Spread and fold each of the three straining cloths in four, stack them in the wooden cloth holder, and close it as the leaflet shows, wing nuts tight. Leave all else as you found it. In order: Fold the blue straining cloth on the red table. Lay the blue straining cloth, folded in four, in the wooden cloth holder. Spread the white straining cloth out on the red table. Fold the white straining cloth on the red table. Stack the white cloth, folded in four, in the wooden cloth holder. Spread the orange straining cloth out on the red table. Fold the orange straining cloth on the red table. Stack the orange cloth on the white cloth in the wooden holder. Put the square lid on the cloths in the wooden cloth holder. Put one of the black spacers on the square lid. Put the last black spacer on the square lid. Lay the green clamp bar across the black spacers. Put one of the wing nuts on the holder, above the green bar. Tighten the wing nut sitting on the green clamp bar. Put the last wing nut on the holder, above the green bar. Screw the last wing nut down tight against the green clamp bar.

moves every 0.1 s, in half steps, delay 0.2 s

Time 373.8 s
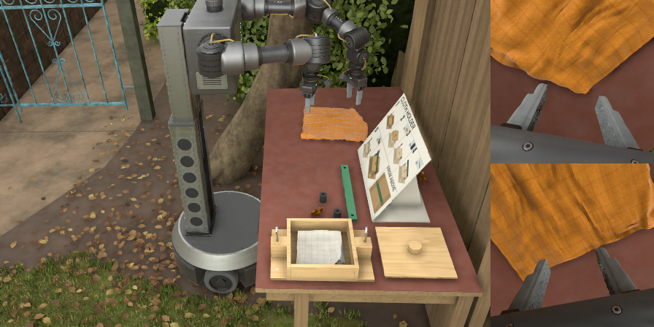C536 R558772722500600500461500408059e555678666 L607773736500600500457500590062e569679777

R515486470500526500500e505490472 L480486506500472500500e501480520
R516486468500526500500 L482484505500472500500
R515488470500526500500e505488474 L480488503501474501500e500490514
R515488470500526500497e504484473 L482486508501474501500e500482514
R516488471500528500500e502478477 L482486508500474500500e496484518
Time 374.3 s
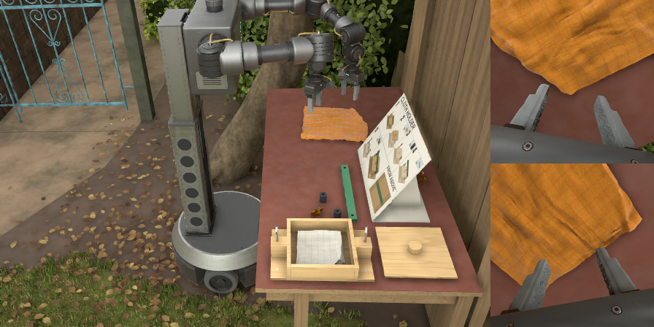C536 R562768714500600500441500419059e557674659 L603769738500600500435500576058e569676783

R516488471500528500500e501474479 L480486506500472500500e499486518
R516490471500528500500e501480479 L480488506500472500500e498484517
R516490471500530500500 L482488508500474500497e498482514
R518490470500530500500 L480490506500474500497e498486517
R516490471500530500500 L480490503500474500497
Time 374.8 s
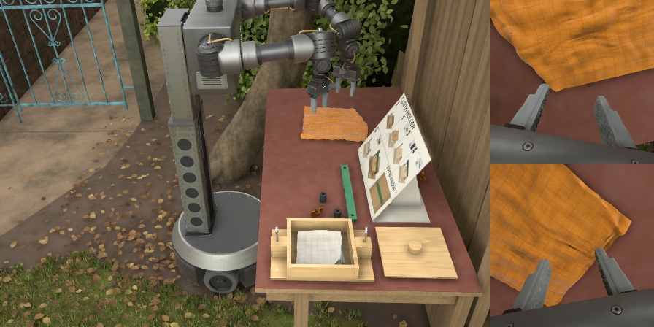C536 R566765706500600500423500437056e557669652 L598765740500600500419500558058e568672787

R518492473500532500500 L482492505500476500500
R518492473500532500500 L480492506499476501500e498490514
R519494471500532500500 L479492508500476503500
R521496473500534500500e498492484 L480492506500474500500
R521498473500534500500e497484486 L479496505500474500500e497492511
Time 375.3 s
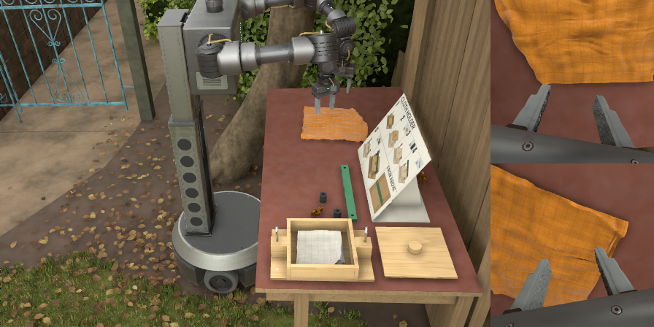C536 R571762699500600500408500461056e557669645 L593763741500600500408500538055e568670791

R519494474500534500500 L480494503500476500500e497482506
R519494474500534500500 L480494503500476500500e497482509
R519498474500534500500 L479498505500478500500
R516500480500528500500 L483498503501482501500
R512498487500520500500 L489500503501488501500
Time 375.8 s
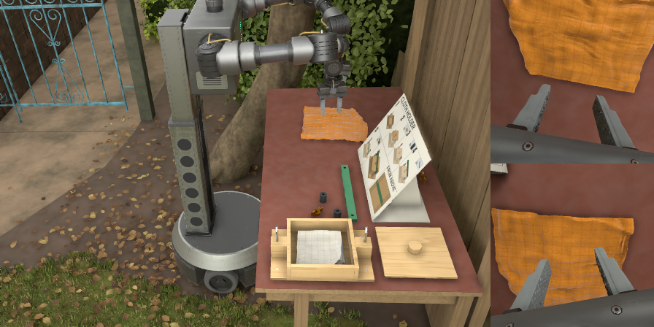C536 R576761692500600500400500491056e557666640 L588761743500600500401500516055e567667794

R507500493500512500500 L493500502500494500500
hold
hold
hold
hold
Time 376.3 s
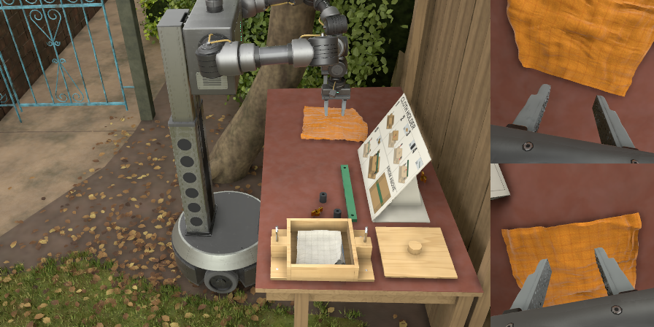C536 R579761688500600500400500507056e557668637 L585761743500600500400500507055e567667795

hold
R501498501 L503500500
hold
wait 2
R501518499 L501518499
R503538500500504500500 L506538497500502500500
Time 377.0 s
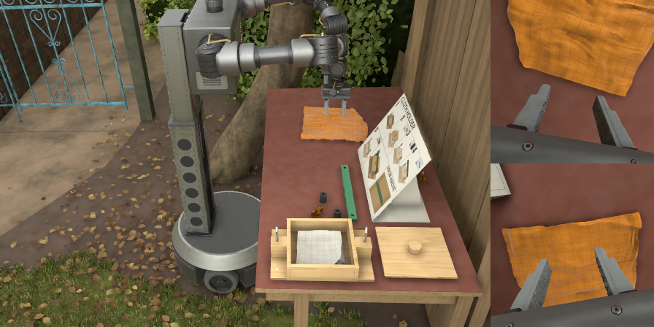C536 R579761689500600500400500507056e557667638 L585761743500600500400500507055e567667795

R507558501500506500500 L511558497
R509566503500508500500 L515566495500504500500
R506566503500506500500 L513566495
R504560501499506499500 L510558496500502500500
R503550500 L506548497
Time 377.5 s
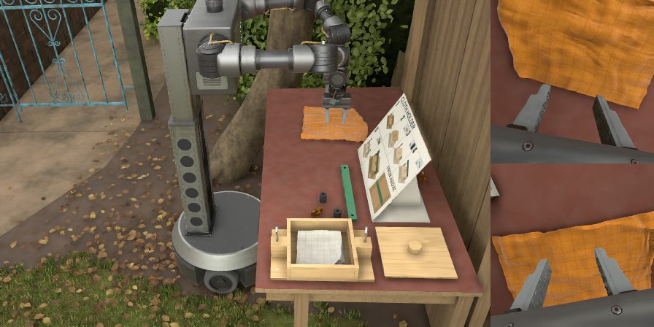C536 R580773689499600500401500511056e557675639 L588773742499600500400499509055e568674793

R501542501e497522511 L501544499500502500500
R500536500 L501538499
R500532500 L503532500
R500528500 L500528500
R500522500 L500522500
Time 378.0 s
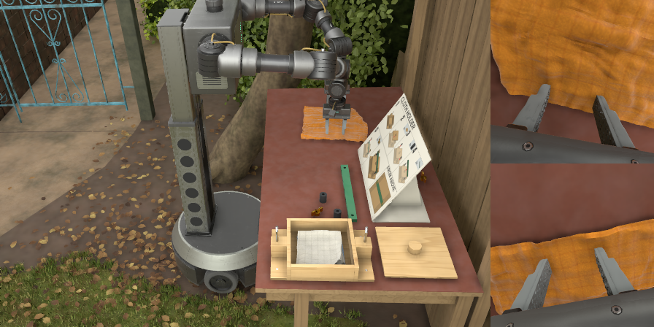C536 R581785689500600499401500513056e557684643 L589785742499600500401499510055e568683789

R500516500 L500514500
L500508500
R500502500
R500504500500500500497
L500504500500500500500
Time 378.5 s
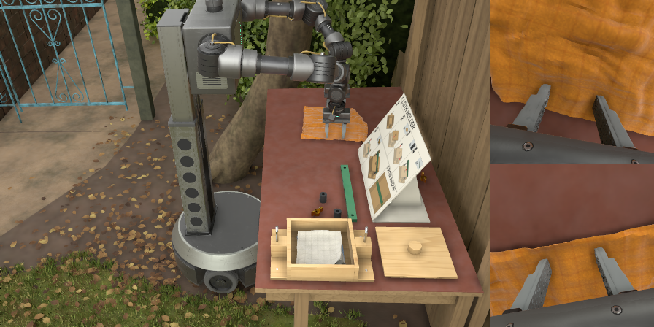C536 R581789689500600499401500513056e557688644 L589789742500600500401500510055e567687788

hold
R500502500500500500490
hold
R501502499500500500510
hold
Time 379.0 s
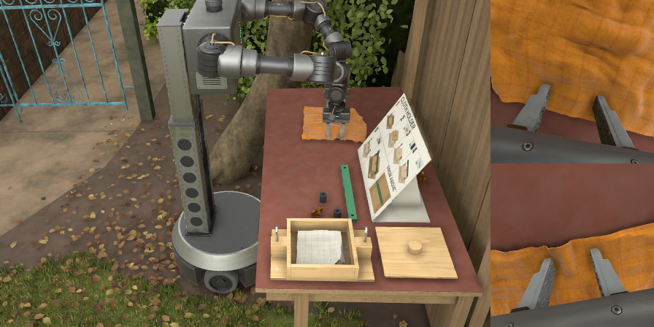C536 R581789689500600499401500513046e557688644 L589789742500600500401500510055e567687788

hold
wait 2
R500504500500500500490 L500504500500500500490
R500504500500500500490 L500504500500500500490
R500504500500500500490 L500504500500500500490
R501504499500500500490
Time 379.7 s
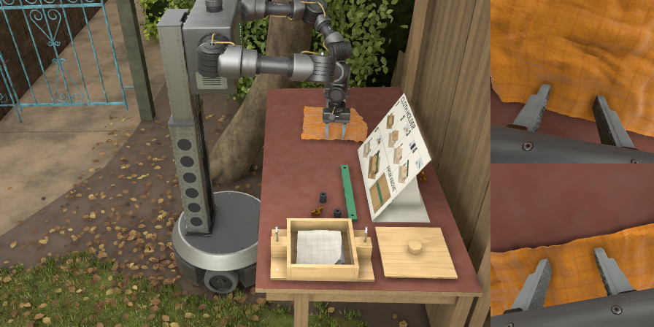C536 R581789689500600499401500513055e557688644 L589789742500600500401500510050e567687788

L500504500499500501497
hold
hold
hold
hold
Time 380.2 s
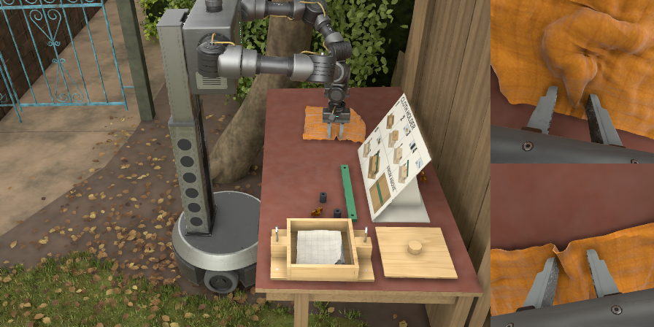C536 R581789689500600500401500513037e557688644 L589789742500600500401500510037e567687788

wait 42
R500504500500502500490 L500504500500500500490
hold
R501504499500500500500
hold
hold
R501504499500500500491 L501504501501500501492
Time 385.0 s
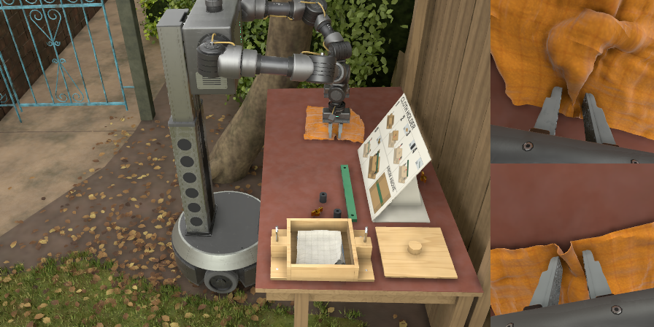C536 R581789689500600500401500514027e557688644 L589789742500600500401500510027e567687788

hold
hold
hold
R500504500500500500491 L500506500500500500490
R501504499500500500491 L500506500500500500490
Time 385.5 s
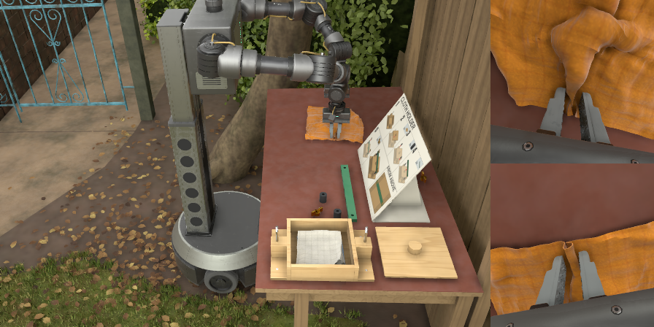C536 R581789689500600500401500513019e557688644 L589789742500600501401500510019e567687788

R501504499500500500495 L499504501500500500495
R501504499500500500495 L499504501499500501495e501496499
R500504500500500500495 L500506500499500501495
hold
hold
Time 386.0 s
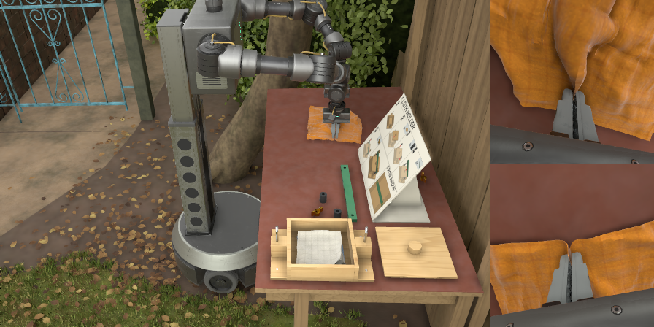C536 R581789689500600500401500513002e557688644 L589789742500600500401500510002e568687788

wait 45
R501496499 L499496501
R503486497 L499486501500498500500
R503472497500498500500 L500472503
R501462496500496500500 L499462501
R500456494500496500500 L496456502500498500500
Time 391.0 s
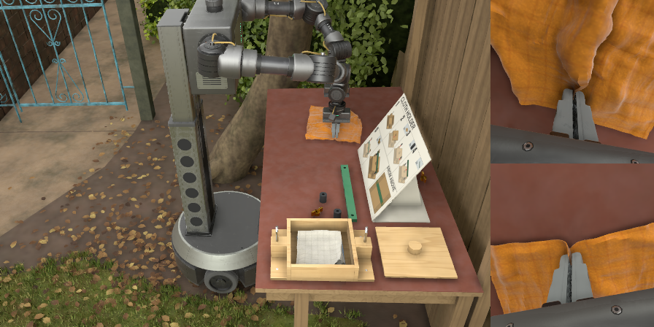C536 R581788689500600500401500513002e557687643 L589788742500600500400500510002e568685789

R500454494500496500500 L493456502
R498454493 L494454500
R498454493500498500500 L494452500501498501500
R497450492500496500500 L494448497
R496446490e497454486 L491446497500498500500
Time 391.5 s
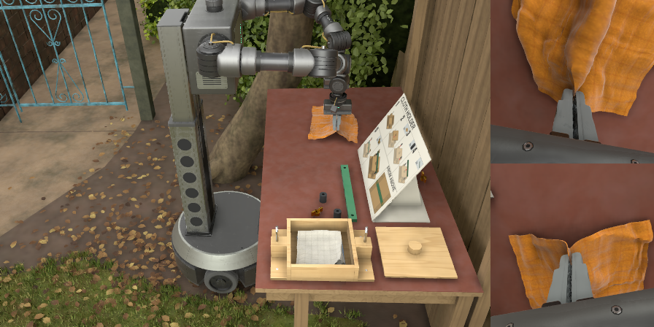C536 R581777687500600500401500510002e557679640 L588778742500600500400500509002e568678792

R494444489499498501500 L490446496e497456506
R491446489499496501500 L487448496500498500500e497456503
R490450488 L487448493e497462503
R487458482 L483456492e497472503
R485462478 L481462488500500503500e497464494
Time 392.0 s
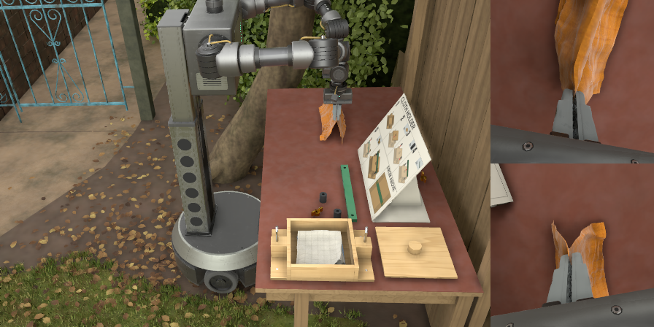C536 R580763685500600499400500507002e557668636 L586764742500600500400500507002e567668793

R481466474500500503500 L476468482e498462484
R472470465500500506500e488464464 L468470473502500504500e499464477
R462470459500500508500e485460461 L459470464502500507500
R456474453500500508500e483470454 L454476459502500510500
R454480453500500508500e483482448 L451480456502500510500
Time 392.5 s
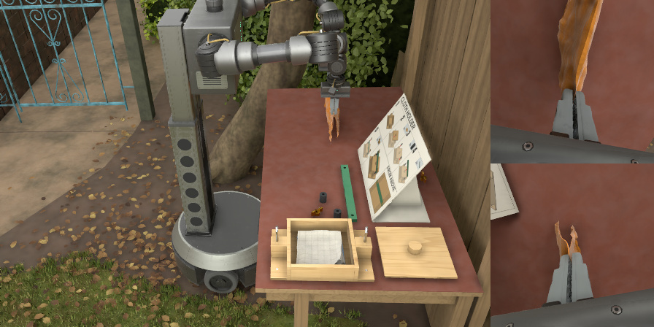C536 R576754679499600500400499507002e555660628 L580754737499600500400499507002e567659791

R452490455499500510500e485492452 L451488459502500510500
R452496457499500510500e485496455 L451494462500500508500
R452498463499500510500 L450500466500500508500
R451500464500500508500 L450502469502500510500
R448504465500500508500 L448504467502500510500
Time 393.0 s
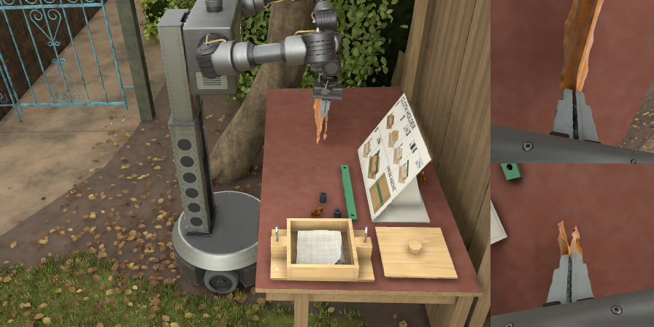C536 R564749668491600500401491507002e550655616 L568749727491600501401491507002e567657782

R448506465500500508500 L450504469500500508500
R457506473500500508500 L457506476502500507500
R468504481499500507500 L470504485500500506500
R481502491 L484504493
L494502500
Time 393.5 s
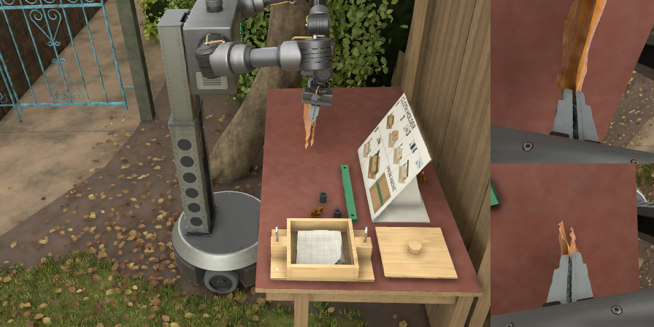C536 R552750660484599501401484507002e546656606 L556750718484599501402484507002e568660775

hold
hold
hold
hold
hold
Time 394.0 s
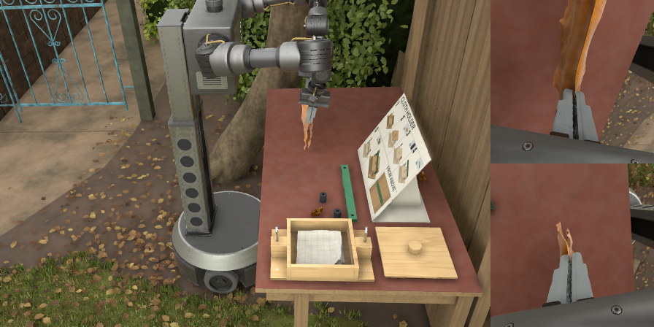C536 R549750659483598501402483507002e546657605 L553750717482598501402482507002e568661774

hold
hold
hold
hold
hold
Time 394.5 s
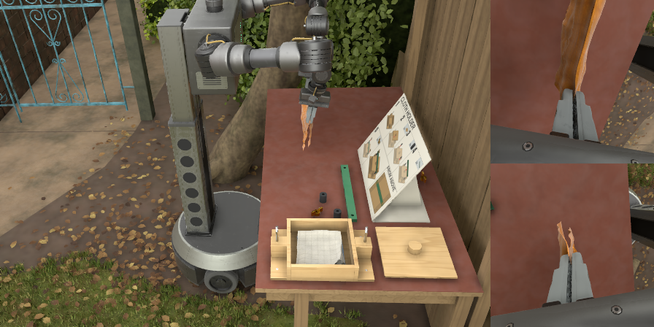C536 R549750659483598501402483507002e546657605 L553750717482598501402482507002e568661774

hold
hold
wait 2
R489502497500500503500 L487502502501500501500
R473504496500500506500 L473502499502500504500
R457506495499500507500 L458506498502500507500
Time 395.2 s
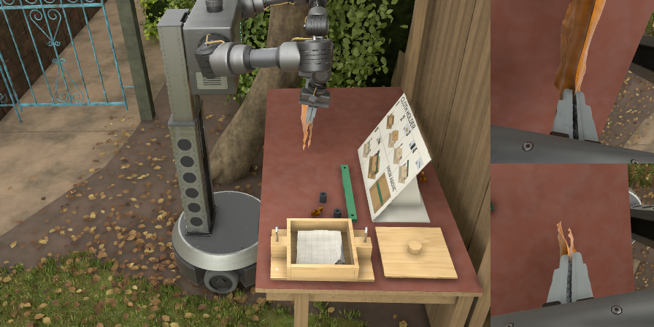C536 R549750659483598501402483507002e546657605 L553750717482598501402482507002e568661774

R449508493499500507500 L450508497502500510500
R450510494499500507500e498506493 L450510500
R457512495500500506500e498506496 L458512501500500506500
R465514499 L463514501
R469518501 L469518504
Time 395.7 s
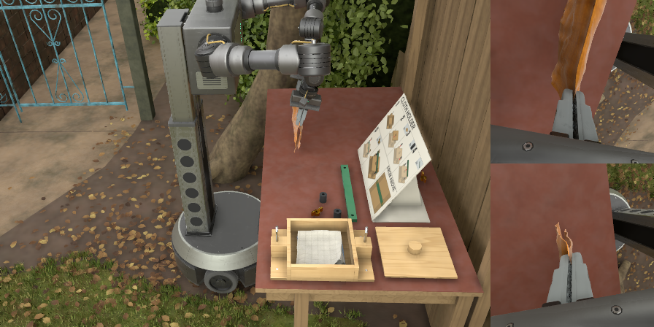C536 R538752658477597501403477507002e545659602 L542752717477597502403477507002e568663773

R475522501 L475520503
R477524501 L477524503501500501500
R484524499 L484524502
R493520499 L496522502
R510518498 L511518500e501504499
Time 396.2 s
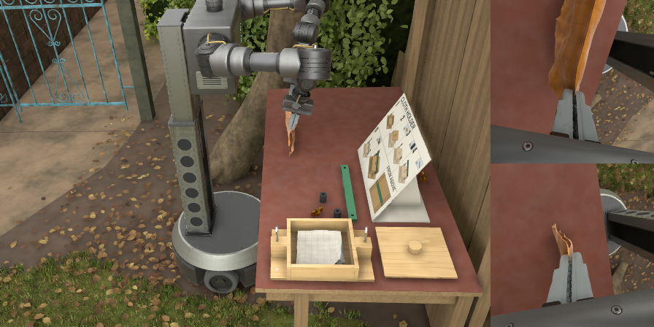C536 R531757658476597502403476507002e546662602 L535757717476597502403475507002e569668771

R525516497 L525516499
R537516496 L538514500
R542514496 L544514500
R544514497 L544514500
R541514498 L541514500
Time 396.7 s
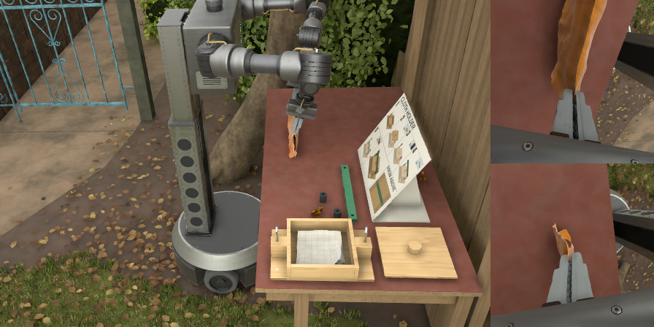C536 R536761657476597502403476507002e546666602 L541761716475597502403475507002e569670771

R540514496 L538514500
R538514495 L538514500
R538514495 L540514499
R537514496 L537514499
R537516496 L535516501
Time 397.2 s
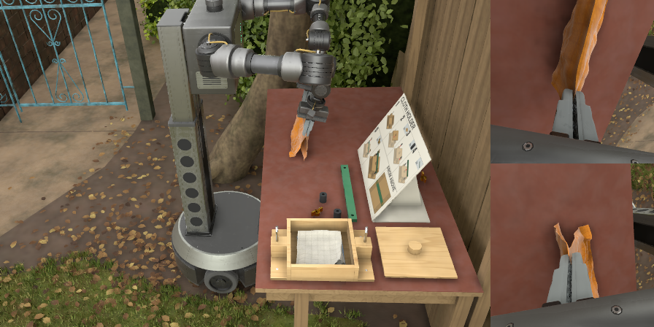C536 R547764657476597502403476507002e547668604 L551764716475597502403475507002e569672771

R534518496 L535518501
R531520496499500501500e509504517 L533520501
R531522496 L531522499
R531524496 L530524501501500501500
R528526496499500501500 L530526501
